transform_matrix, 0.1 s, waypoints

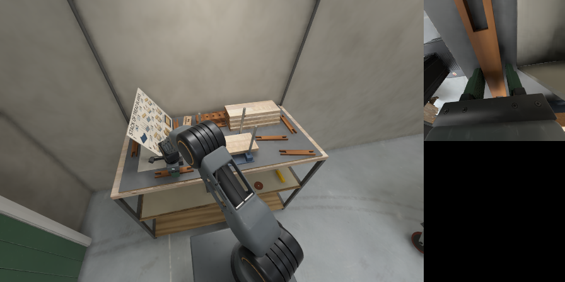R 513 241 26, 0 0 -100, 100 0 0, 42. Base. Head -12 46. Camera 19 150 727, 68 -14 -72, -20 -98 0
matrix: 0.004 1.000 -0.001 0.513 1.000 -0.004 -0.002 0.241 -0.002 -0.001 -1.000 0.026; gripper: 0.042
base: 0.000 0.000 0.000
head: -0.203 0.798

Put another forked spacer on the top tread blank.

matrix: -0.004 1.000 0.000 0.513 1.000 0.004 -0.001 0.242 -0.001 0.000 -1.000 0.027; gripper: 0.002
base: -0.001 0.000 0.000
head: -0.204 0.797
